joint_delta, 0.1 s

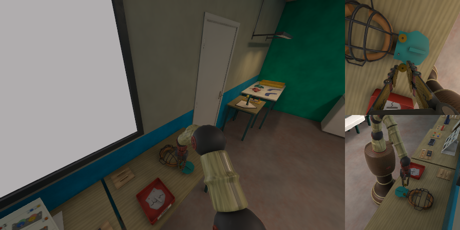R joints 4 20 33 85 0 42 -144, 620 -40 935, 0 -1 -100, -63 -78 1, 24. Torso joints 255. Base. Camera 66 170 1770, 83 -21 -51, -24 -97 0

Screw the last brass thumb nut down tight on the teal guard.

R507523491474503512325496 B500500500
